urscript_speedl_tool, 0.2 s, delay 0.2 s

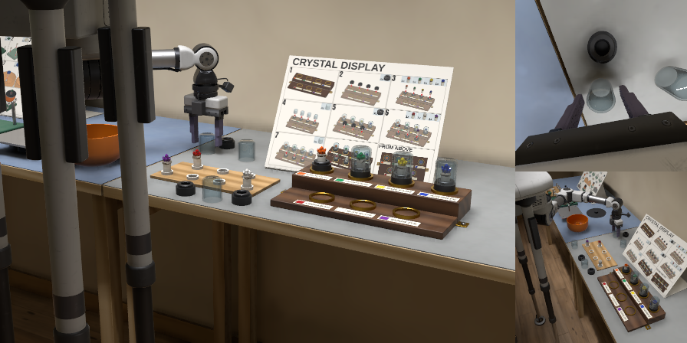R -135 520 1973, 1 100 0, 87 0 -49, 64. Base. Camera 1355, 0 29 96, 100 0 0

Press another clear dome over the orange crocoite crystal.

speedl(in_tool([0.000, 0.000, 0.000, 0.00, 0.00, 0.00]), a=5)
rq_move(171)
set_base([0.000, 0.000, 0.00])
